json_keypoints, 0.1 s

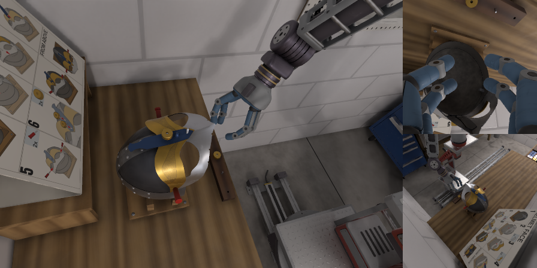R 590 -399 194, 53 26 -81, -43 90 1, 38, tips 18 -27 147, 18 27 147, -18 27 147, -18 -27 146. Base. Camera 821 -94 702, -26 -48 -83, -95 26 15
{"arm": {"points": [526.5, -430.2, 291.2, 602.6, -425.6, 194.0, 577.8, -373.1, 194.5], "thumb": [18.5, -27.1, 146.7], "index": [18.4, 27.0, 146.9], "middle": [-18.4, 27.1, 146.6], "ring": [-18.4, -26.8, 146.3]}, "base": [0.0, 0.0, 0.000]}

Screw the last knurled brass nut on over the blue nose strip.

{"arm": {"points": [519.7, -434.5, 244.7, 596.3, -426.7, 148.2, 569.3, -375.3, 148.4], "index": [18.4, 27.1, 146.9], "middle": [-18.4, 27.1, 146.5], "ring": [-18.4, -27.4, 147.1]}}
